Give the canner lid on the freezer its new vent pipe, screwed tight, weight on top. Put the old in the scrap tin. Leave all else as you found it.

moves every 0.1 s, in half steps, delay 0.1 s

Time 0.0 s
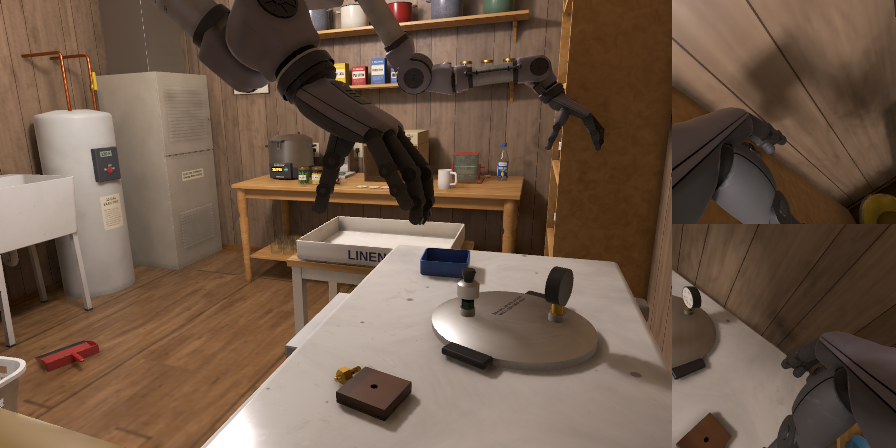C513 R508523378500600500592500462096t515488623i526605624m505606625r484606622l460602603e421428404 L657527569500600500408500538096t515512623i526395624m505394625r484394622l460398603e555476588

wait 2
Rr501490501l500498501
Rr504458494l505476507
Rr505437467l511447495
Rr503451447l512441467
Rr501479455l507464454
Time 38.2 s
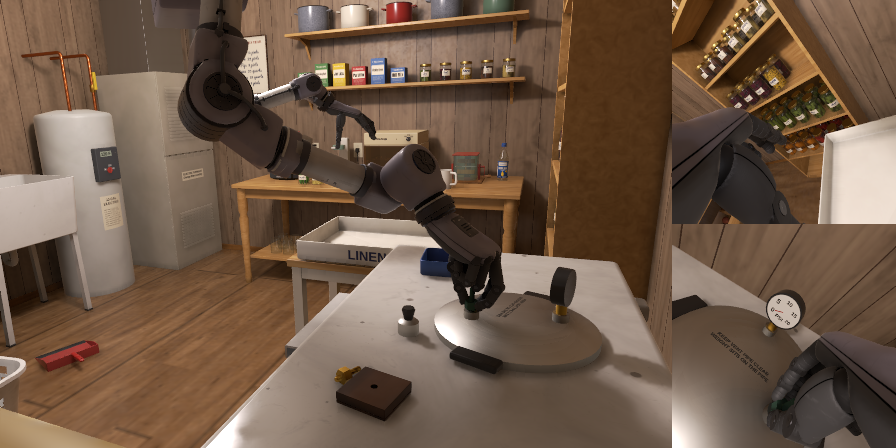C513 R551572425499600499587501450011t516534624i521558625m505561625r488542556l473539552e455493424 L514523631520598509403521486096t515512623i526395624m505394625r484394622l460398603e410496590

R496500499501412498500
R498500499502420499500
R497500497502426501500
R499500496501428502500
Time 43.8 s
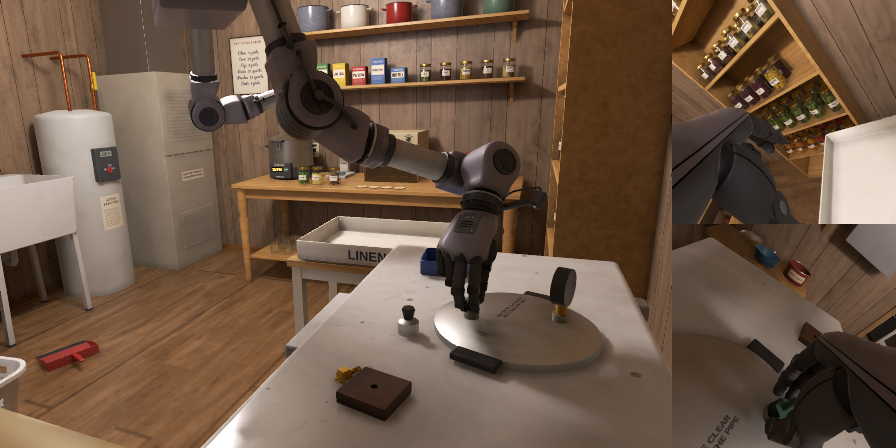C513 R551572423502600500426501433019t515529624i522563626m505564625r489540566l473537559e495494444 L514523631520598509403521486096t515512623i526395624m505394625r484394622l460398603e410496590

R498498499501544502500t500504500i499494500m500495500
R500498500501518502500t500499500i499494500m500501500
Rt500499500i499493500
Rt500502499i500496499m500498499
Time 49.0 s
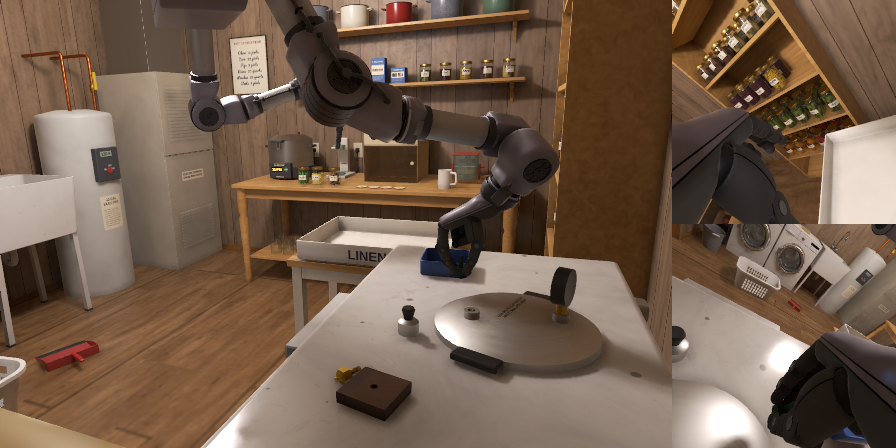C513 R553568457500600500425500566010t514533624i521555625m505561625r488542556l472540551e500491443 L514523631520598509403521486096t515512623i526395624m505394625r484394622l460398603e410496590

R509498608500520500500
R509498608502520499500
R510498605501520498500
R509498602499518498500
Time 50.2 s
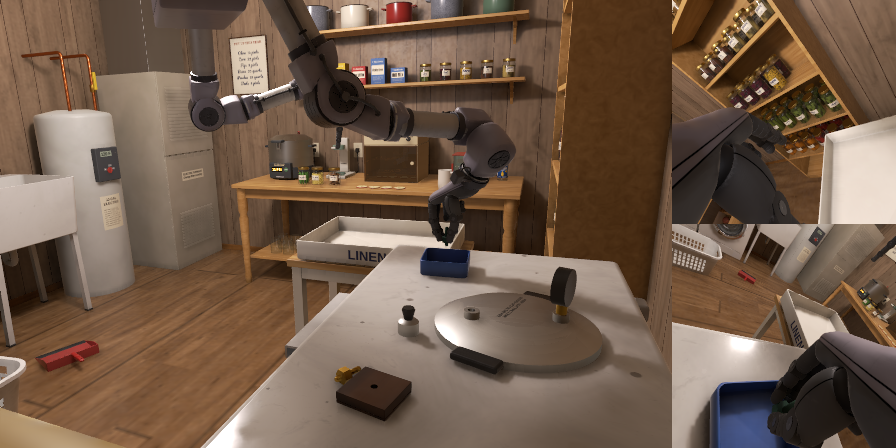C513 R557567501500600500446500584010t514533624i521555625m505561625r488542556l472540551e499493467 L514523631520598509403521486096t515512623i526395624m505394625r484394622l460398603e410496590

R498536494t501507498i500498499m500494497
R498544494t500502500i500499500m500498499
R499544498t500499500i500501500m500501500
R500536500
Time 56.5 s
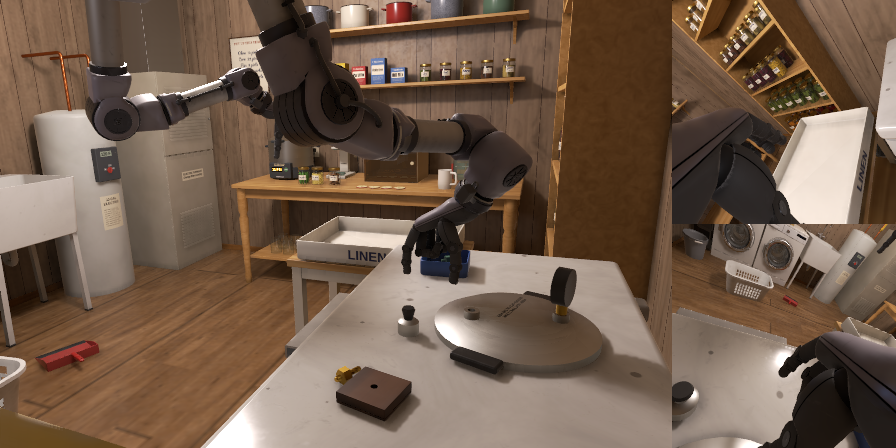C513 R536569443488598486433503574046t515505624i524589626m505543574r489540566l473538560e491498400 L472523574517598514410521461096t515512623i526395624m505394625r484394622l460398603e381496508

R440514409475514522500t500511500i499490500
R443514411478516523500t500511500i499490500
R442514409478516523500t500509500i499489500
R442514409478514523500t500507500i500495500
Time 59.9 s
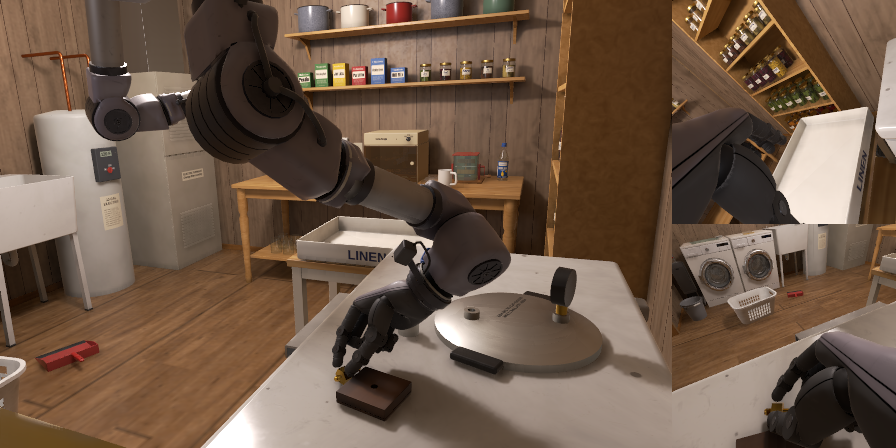C513 R501580394448577462455514588002t515534624i521559625m505543574r489540566l473538560e478496369 L472523574517598514410521461096t515512623i526395624m505394625r484394622l460398603e382496508

R495502504
R488502508t500499500i500502501
R484500511
R483500513
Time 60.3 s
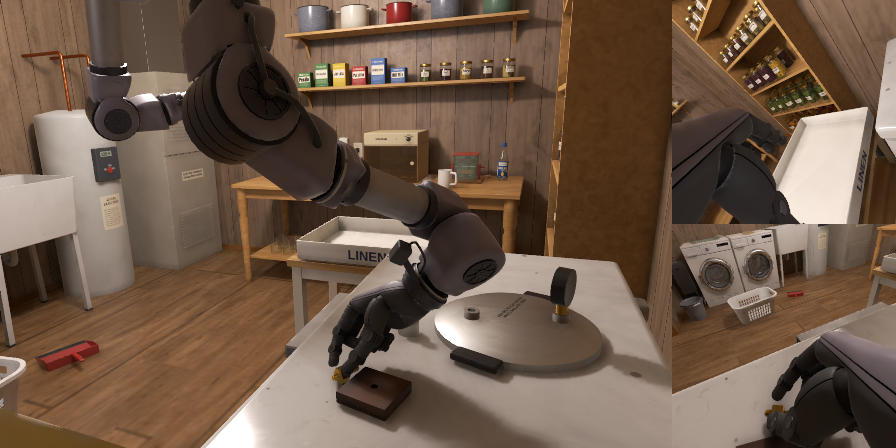C513 R498580395448577461455514588004t515533624i522560626m505543574r489540566l473538559e476496370 L472523574517598514410521461096t515512623i526395624m505394625r484394622l460398603e382496508

R483500513
R484500511t500499500i500502500
R491500505t500494500i501505500
Rt500492500i501508500
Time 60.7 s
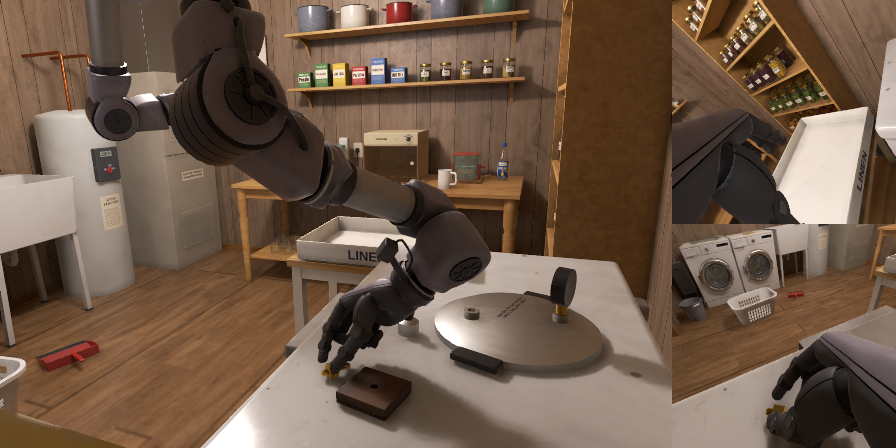C513 R495580397448576461455514588007t515531624i522562626m505543574r489540566l473538559e473497370 L472523574517598514410521461096t515512623i526395624m505394625r484394622l460398603e382496508

hold
hold
hold
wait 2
R504502499502512501500
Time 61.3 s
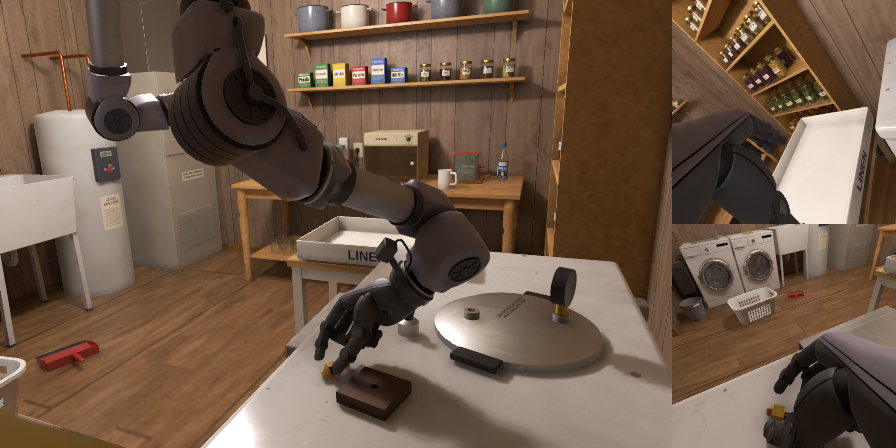C513 R496580397448577461455514588016t515525624i522568626m505543574r489540566l473538559e473497370 L472523574517598514410521461096t515512623i526395624m505394625r484394622l460398603e382496508

R505506496505522503500
R506508492506524505500
R503512497506520505500t500502500i500498500
R502516499504512501500t500505500i500495500
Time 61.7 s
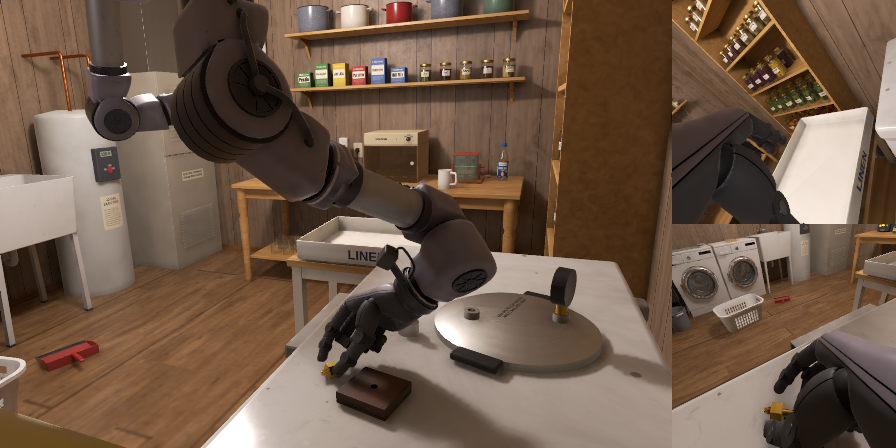C513 R496582397442576472468510594016t515525624i522568626m505543574r489540566l473538559e476495366 L472523574517598514410521461096t515512623i526395624m505394625r484394622l460398603e382496508

R500518500t500505500i500495500
Rt500505500i500495500
R498506501i500495500
Rt498500500i500498500
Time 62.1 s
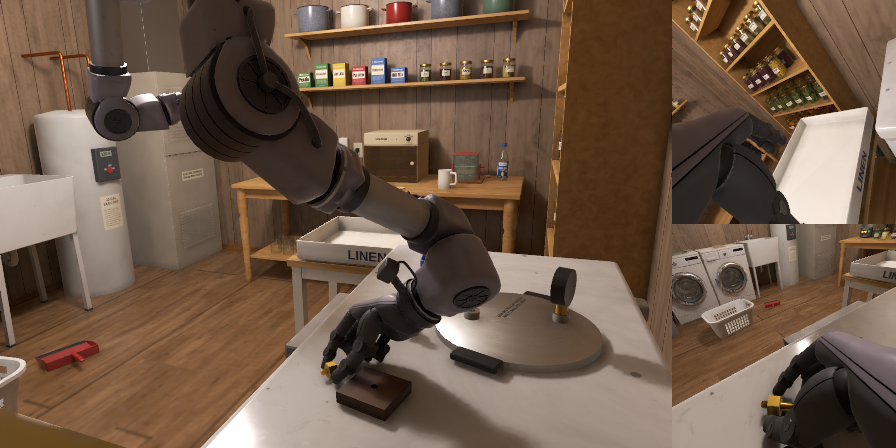C513 R497584397441576475471509595010t517528625i522563626m505543574r489540566l473538559e477495367 L472523574517598514410521461096t515512623i526395624m505394625r484394622l460398603e382496508

Rt498506498i499494498m500500499
Rt499512497i499489496m500500497r500500497l500500498
Rt499516496i499486495
R496504501t499514496m500500497r500500497l500500497
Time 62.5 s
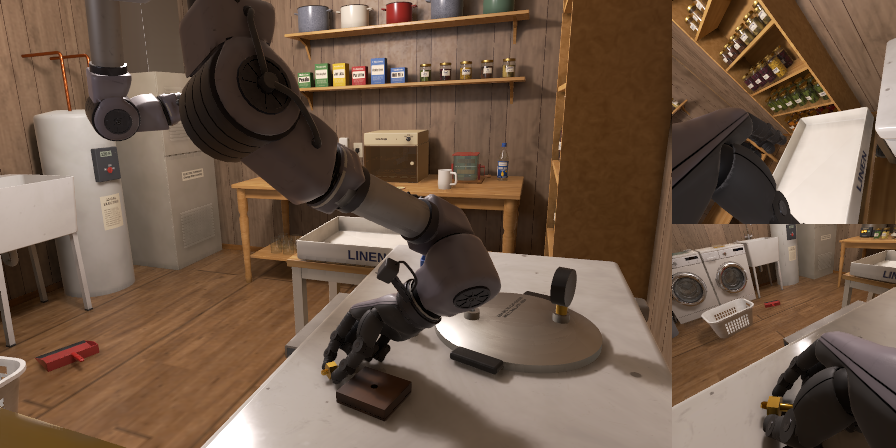C513 R497584397441576474471509595008t518529624i522561625m505543572r489540563l473538557e477495367 L472523574517598514410521461096t515512623i526395624m505394625r484394622l460398603e382496508

R496496501t499515496m500500497r500500497
R496484501m500500497l500500498
R498470501m500500497r500500497l500500498
R500460500t503510497i499492497m500500497r500501497l500500498
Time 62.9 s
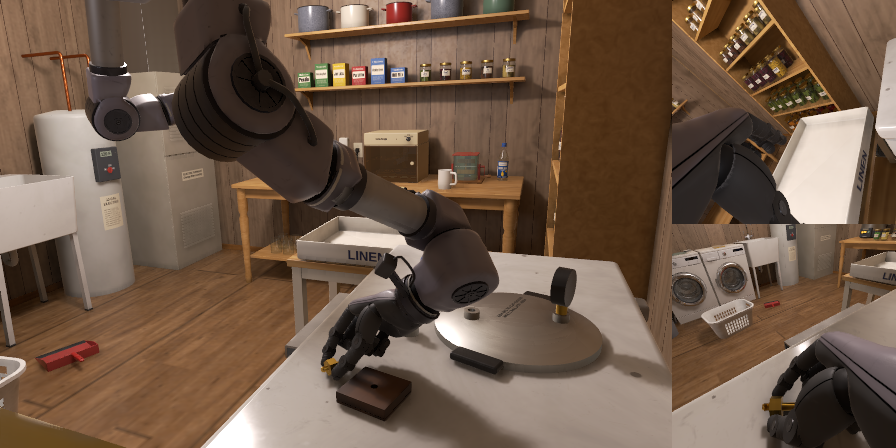C513 R496581397441577475471509595006t513531624i522560625m505543568r489540560l473538555e475494364 L472523574517598514410521461096t515512623i526395624m505394625r484394622l460398603e381496508

R500464500t504506499i499495499m500500497l500501498
R500474500t505507498m500500497
R500486500t504508498i500493498m500501498r500501499l500501499
Rt502510497i499490496m500501498l500501499
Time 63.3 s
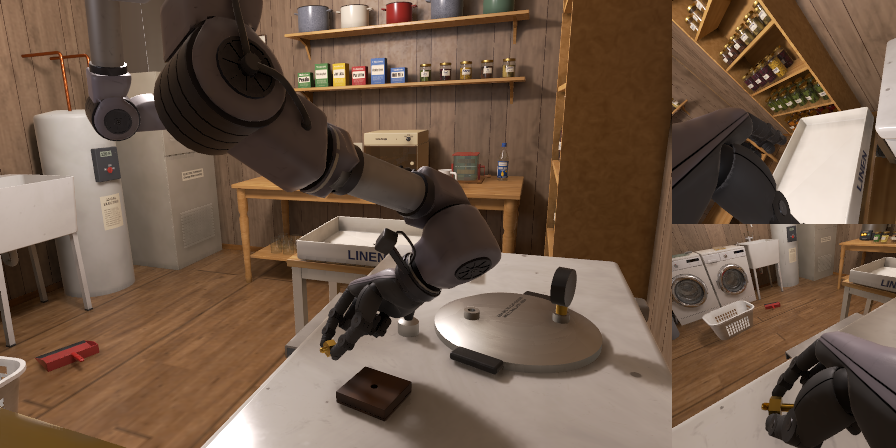C513 R497575397441577475471509595007t516531624i522561626m505544565r488541558l473539553e474492359 L472523574517598514410521461096t515512623i526395624m505394625r484394622l460398603e382496508

Rt502511497i499489496r500501499l500501498
R500500500t502512496i499488496m500501499r500501499
R504498501502500499500t503514496i499488496r500501499l500501499
R517494508507498488500
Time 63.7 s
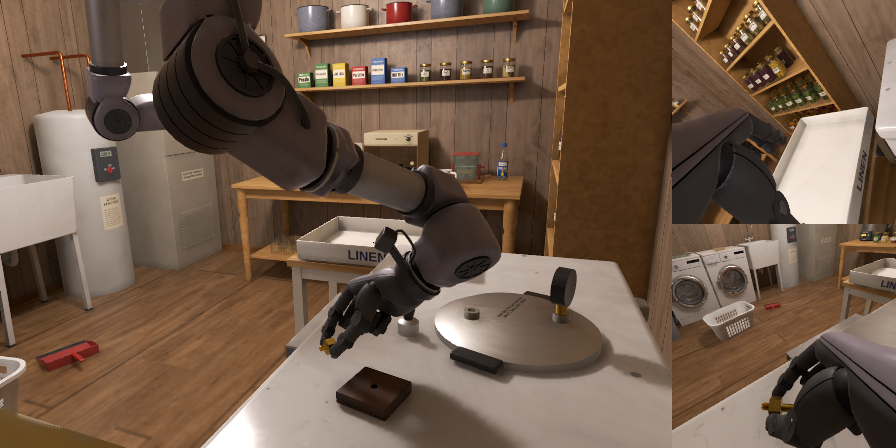C513 R497574397441577475471509595007t516531624i522560625m505545563r488542556l472540551e474492359 L472523574517598514410521461096t515512623i526395624m505394625r484394622l460398603e382496508

R534490517514496471500i499487495
R553484526524494453500
R568480534531494443500
R576478538536492437500
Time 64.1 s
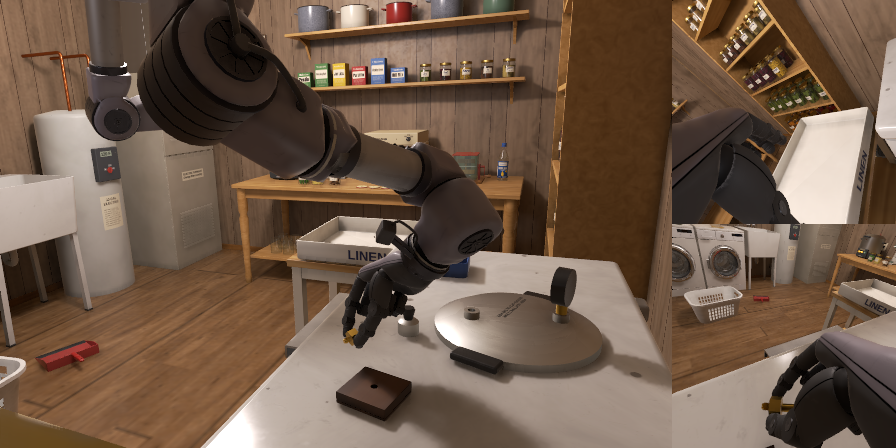C513 R509572403469594487469503595007t516531624i522560625m505545563r488543556l472540551e473488352 L472523574517598514410521461096t515512623i526395624m505394625r484394622l460398603e381496508

R578480540539492434500
R577482536541492434500
R577484536542492436500
R577486536542492438500
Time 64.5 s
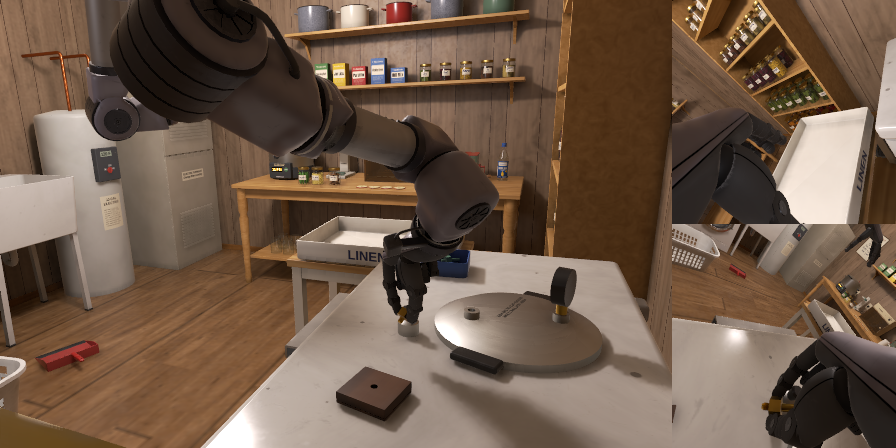C513 R527568412516597516461491592007t516531624i522560625m505545563r488543556l472540551e473483345 L472523574517598514410521461096t515512623i526395624m505394625r484394622l460398603e381496508

R577490536544492437500
R577492534545494439500
R574496531542494444500
R559502522531496457500
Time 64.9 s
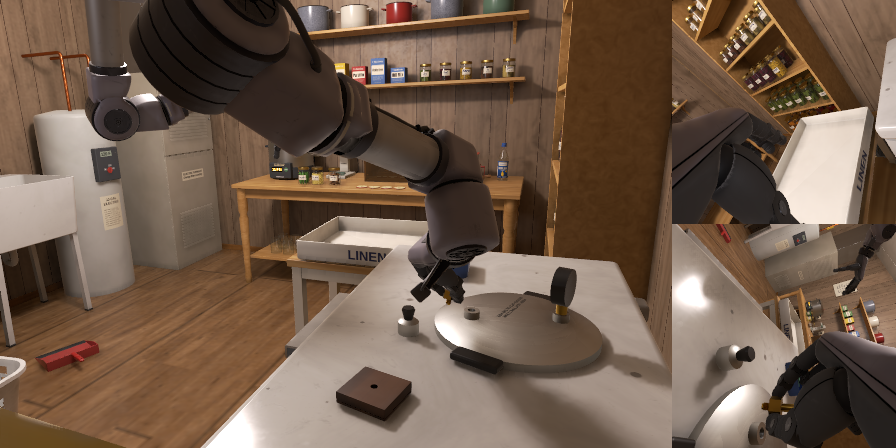C513 R545565421553572545450483585007t516531624i522560625m505545563r488543556l472540551e479483346 L472523574517598514410521461096t515512623i526395624m505394625r484394622l460398603e382496508

R538508516519498473500t504512497i499490497
R515508508509498489500t504508498i499494498m500500499
Rt503506499i500495499m500499500
Rm500499501r500500501l500499501
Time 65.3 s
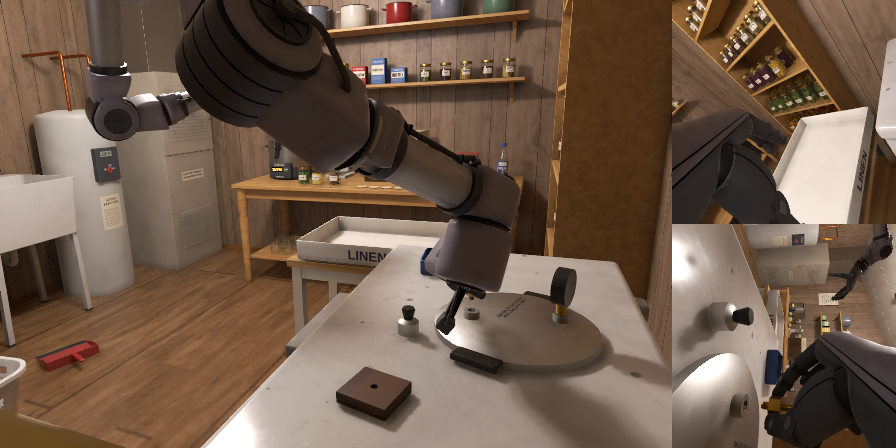C513 R550566423560561552447481583008t518530624i522561625m505545563r488543556l472540551e483486350 L472523574517598514410521461096t515512623i526395624m505394625r484394622l460398603e382496508

R500500500m500500502
R500502500499500498500m500500502
R498510501494504493500
R496518501489508491500
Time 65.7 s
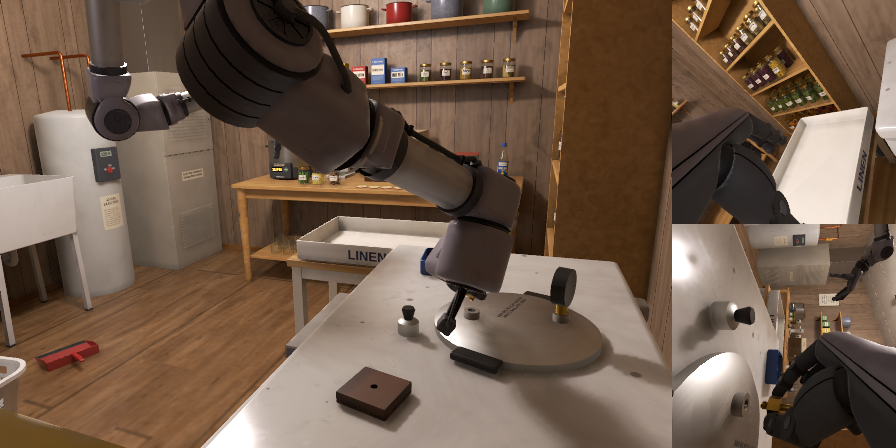C513 R550567423562560550448484584008t518530625i522561626m505544565r488543557l472539552e482486351 L472523574517598514410521461096t515512623i526395624m505394625r484394622l460398603e382496508

R496518501491506492500
R498516501
R500514500498502499500
R500514500
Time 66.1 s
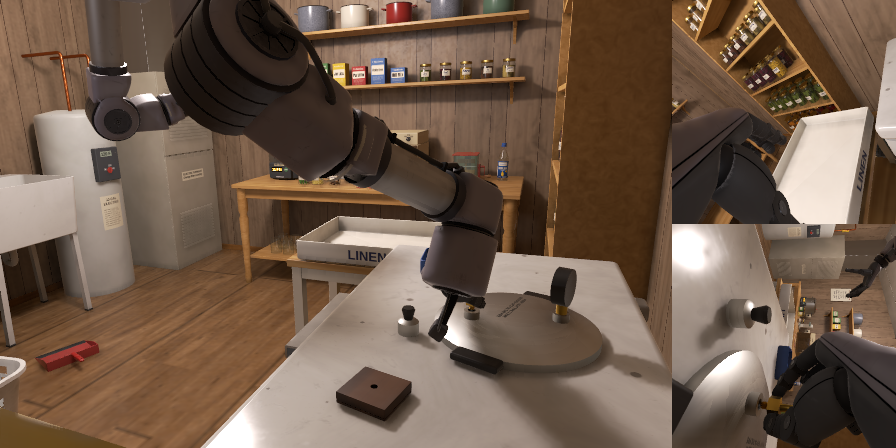C513 R550571423566560546450489586008t518530625i522561626m505544565r488543557l472539552e480488353 L472523574517598514410521461096t515512623i526395624m505394625r484394622l460398603e382496508

R500508500
Rt498507498i499493498r500499501l500500501
Rt498508498i499491497
Rt499510497i499490496m500500499r500500499l500501500
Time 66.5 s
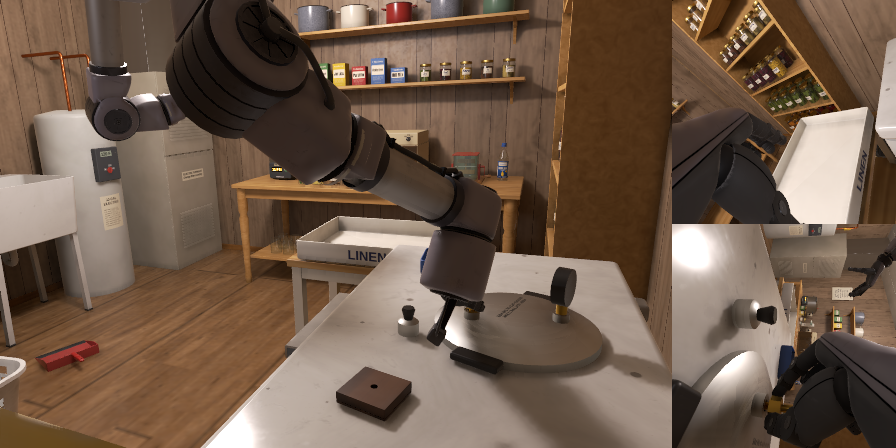C513 R550572423566560546450489586006t516531624i522561626m505544565r488542558l472539552e480488353 L472523574517598514410521461096t515512623i526395624m505394625r484394622l460398603e382496508

Rt500506498i499494498
Rt501502500i500498500r500500499l500500499
R500500500500502500500t501500500i500501500m500500501r500500501l500499500
R500500500500504500500t500499500m500500501
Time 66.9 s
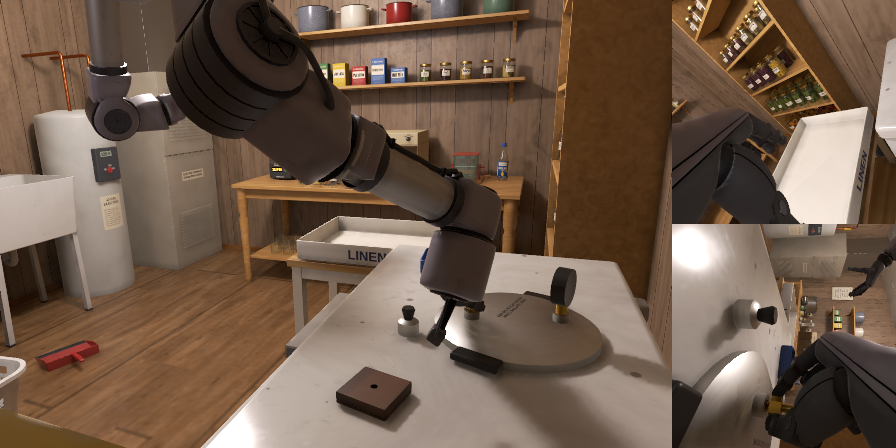C513 R550572423566560545451489586007t516531625i522562626m505544564r488542557l472540552e480488353 L472523574517598514410521461096t515512623i526395624m505394625r484394622l460398603e382496508

Rt500499500i500501500r500500501
R502500501497494505500t500499500i500501500
R504498501491486513500t500497500i500503500
R507494502481472522500t500494500i501506500m500500502r500499502l500500502
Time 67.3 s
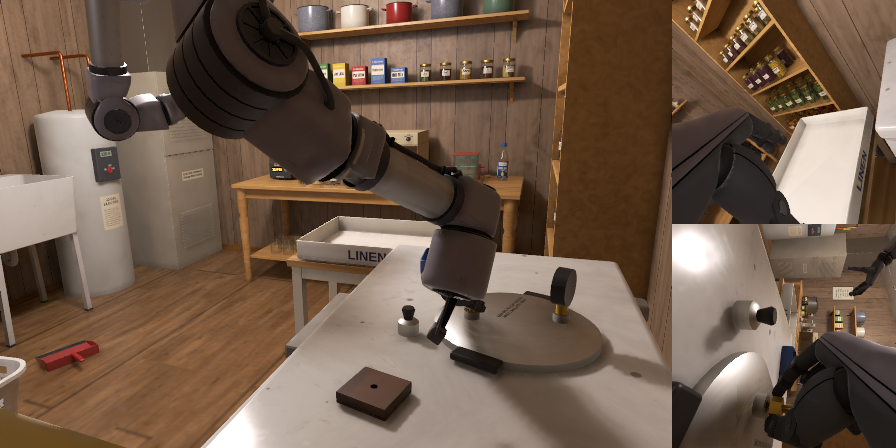C513 R550572423561564546448489585010t516529625i522563626m505544565r488542558l472539552e481488354 L472523574517598514410521461096t515512623i526395624m505394625r484394622l460398603e382496508

R507494502472460531500m500499505r500499505l500499504
R511494503464456533500t499498500m500500506r500499505l500499505
R509496504460454533500m500500506r500499505l500499504
R508496506457454529500m500500504l500499503
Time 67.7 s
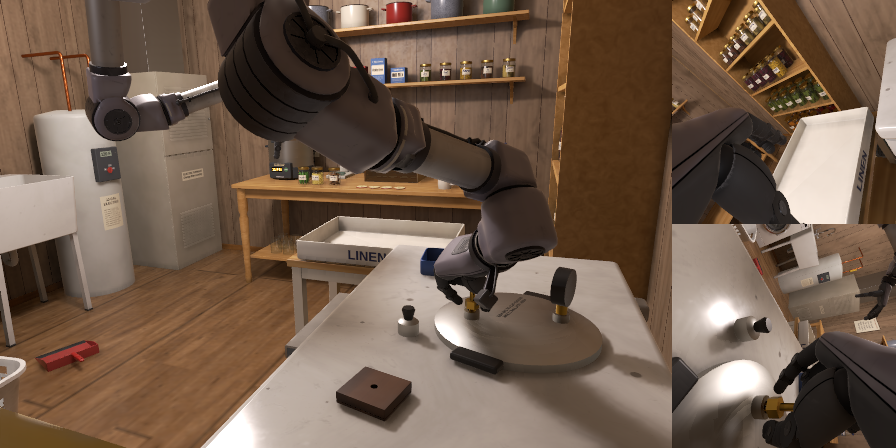C513 R550572423530586542426493566017t515524625i522568626m505544571r489541563l473538557e492490363 L472523574517598514410521461096t515512623i526395624m505394625r484394622l460398603e382496508

R506496507455454526500r500499502
R505498509454454520500m500500501r500500501l500500501
R503498512453454516500r500500501l500500501
R501496510456460513500
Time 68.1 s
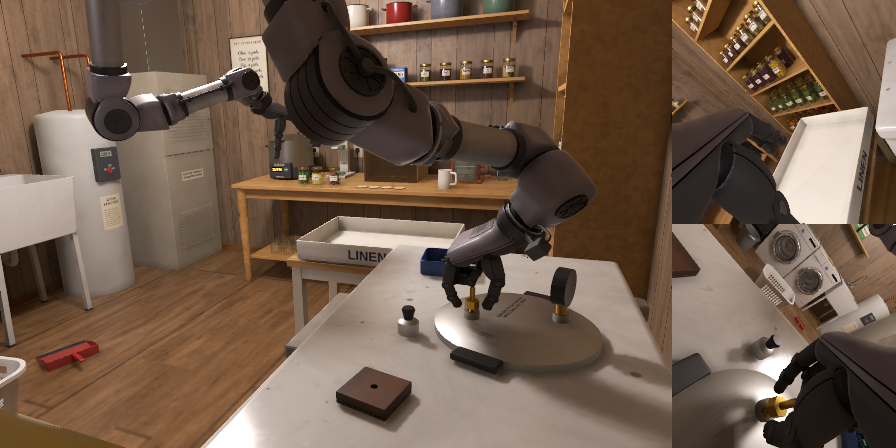C513 R551572424505598516408498539017t515525625i522568626m505544574r489540566l473538559e503493387 L472523574517598514410521461096t515512623i526395624m505394625r484394622l460398603e382496508

R500496508465470508500
R499500504478482504500
hold
R498500501498498501500
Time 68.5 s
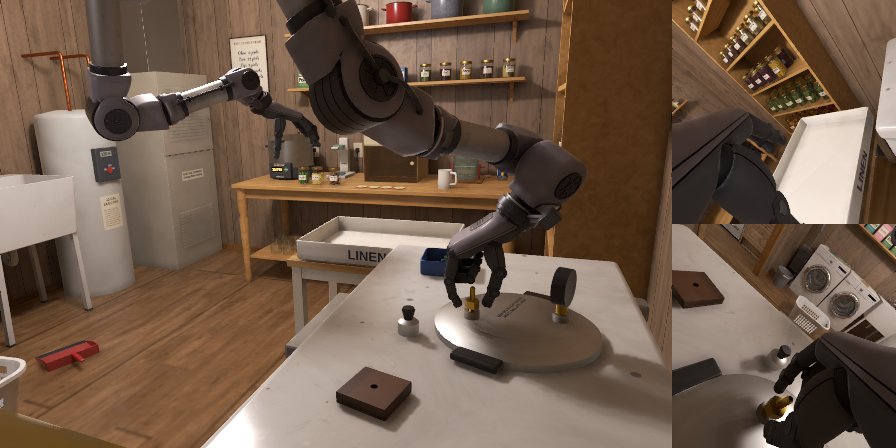C513 R551571424500600500403500525017t515525625i522568626m505544574r489540566l473537560e506492400 L472523574517598514410521461096t515512623i526395624m505394625r484394622l460398603e382496508

hold
hold
hold
R501500502500494500500t500504500i500496500
R501498504500488500500t500506500i499495500
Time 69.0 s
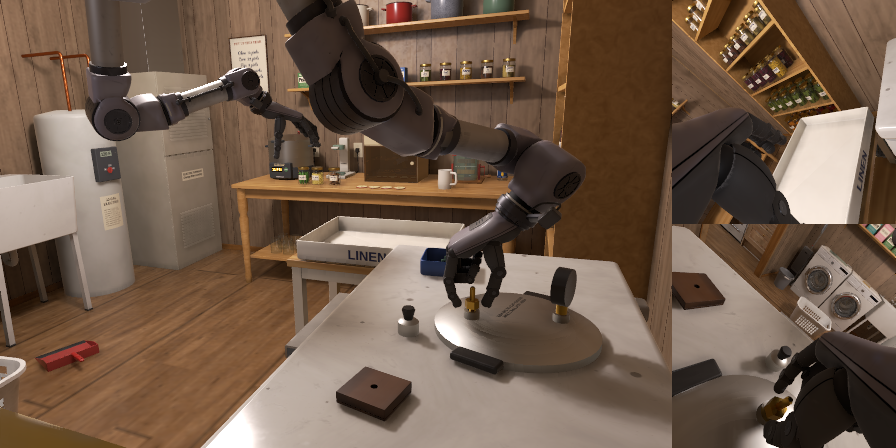C513 R550571424500600500403500525016t515525625i522568626m505544574r489540566l473537560e506492400 L472523574517598514410521461096t515512623i526395624m505394625r484394622l460398603e382496508

R501498504500490500500i499494500
Rt500505500i499494500
Rt500504500i499494500
Rt500500499
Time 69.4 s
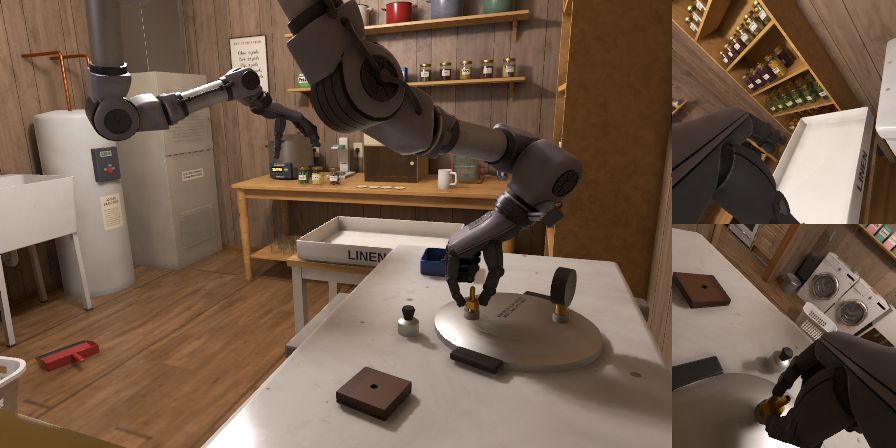C513 R551571424500600500402500519007t515530625i522562626m505544574r489540566l473537560e506491402 L472523574517598514410521461096t515512623i526395624m505394625r484394622l460398603e382496508

Rt501505498i500494498l500500499
Rt501511497i499489496m500500497r500500497l500500498
R500500500500504500500t502516496i499486494l500500497
R502500499500530500500m500500497r500500497
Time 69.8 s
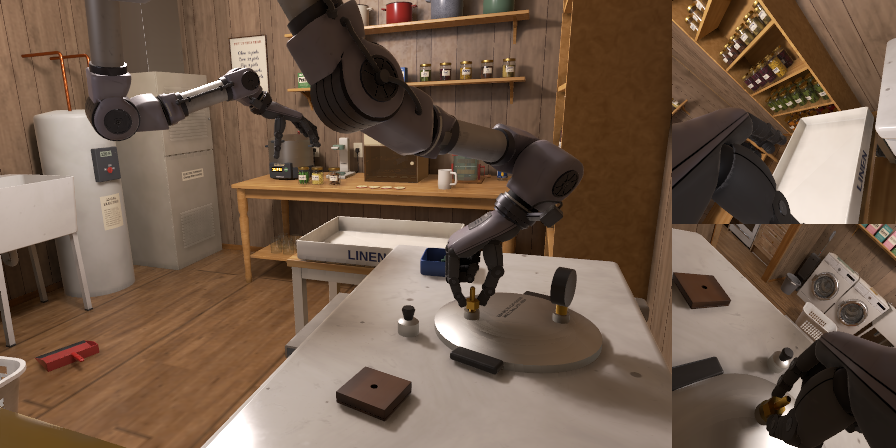C513 R550571424500600500402500520005t514531624i522560626m505544571r489540564l473537558e506492401 L472523574517598514410521461096t515512623i526395624m505394625r484394622l460398603e382496508

R502500499500562500500t502516495i499486494m500500497r500500497l500500498
R502502499500588500500t503515496m500500497l500500498
R504502499502606499500m500500497r500500497l500500498
R503500497502614499500
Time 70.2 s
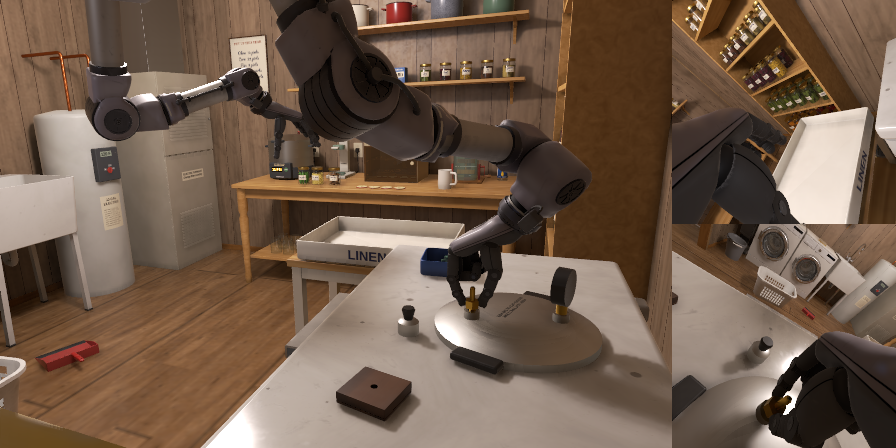C513 R551571424500600499432501573004t513533624i522560625m505544568r489540560l473537555e501493384 L472523574517598514410521461096t515512623i526395624m505394625r484394622l460398603e381496508

R501500498502614499500t504514496m500500497r500501497l500501498
R501500498502614499500
R501500498502616499500m500500497r500501498l500501498
R499502498502612499500
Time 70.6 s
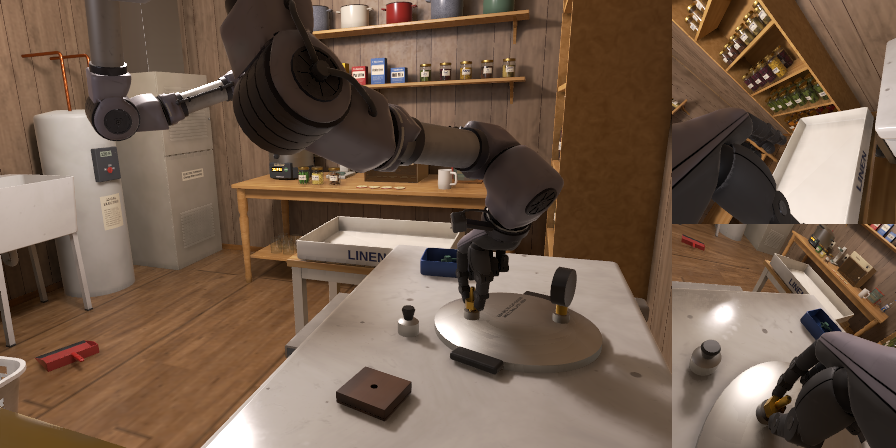C513 R552571424499600499510502599004t513533624i522560625m505544565r488541557l473538553e485494368 L472523574517598514410521461096t515512623i526395624m505394625r484394622l460398603e381496508

R499500496501610498500
R499500496501606498500t505514496i499485495m500501499r500501499l500501499
R498500499499602498500
R498500499499602498500
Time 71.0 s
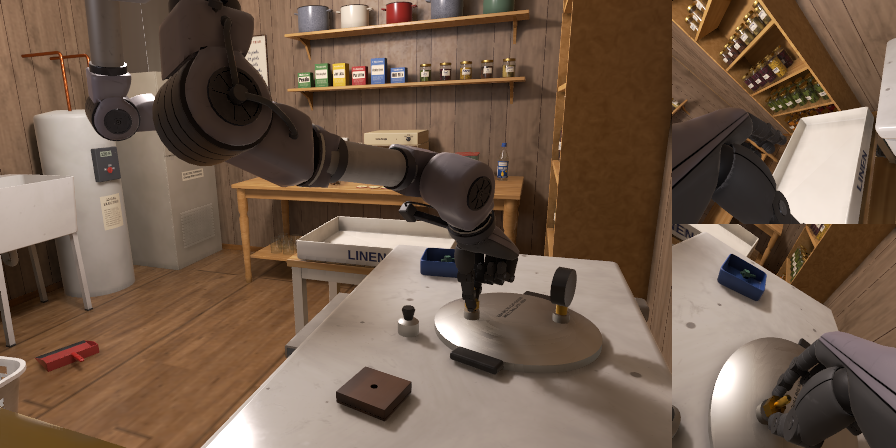C513 R551571423498600500578501562005t514533624i522560626m505545563r488542556l472539551e466498372 L472523574517598514410521461096t515512623i526395624m505394625r484394622l460398603e382496508

R498502499499600496500
R496502499498602499500
R496502501498606499500
R496502501498612499500
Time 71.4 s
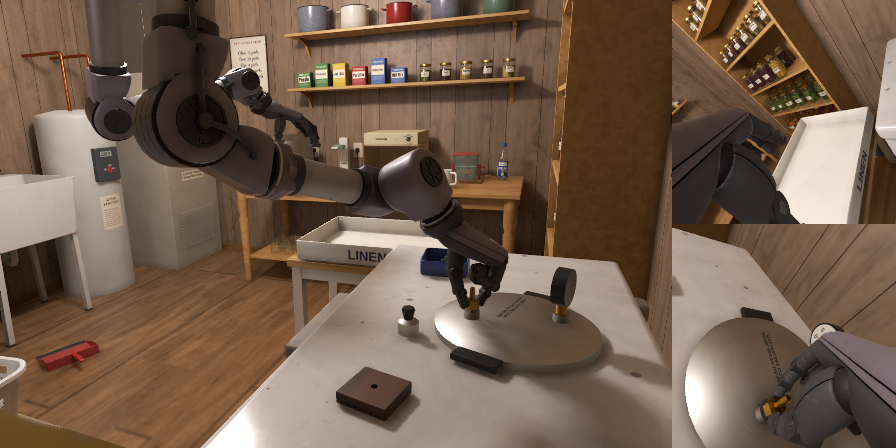C513 R551571423499600501599501489005t514532624i522560626m505545563r488542556l472540551e458500387 L472523574517598514410521461096t515512623i526395624m505394625r484394622l460398603e382496508

R496500501498614501500
R497502503498614501500
R497502503496616501500
R497500505496614501500
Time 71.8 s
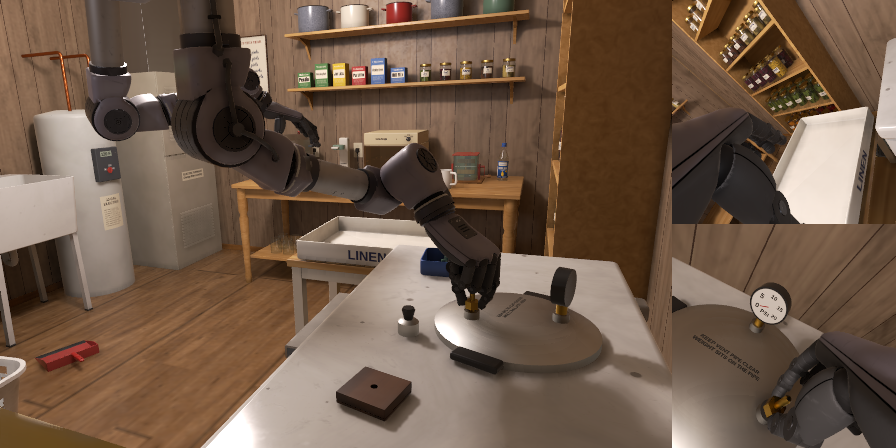C513 R550571423500600502557501418005t514532624i522560626m505545563r488542556l472540551e467501405 L472523574517598514410521461096t515512623i526395624m505394625r484394622l460398603e382496508

R497500505497614503500
R499502504499614502500t503509498i499491497
R499500504499616502500t501501500i500498500
R499500504499608502500t500499500i500501500
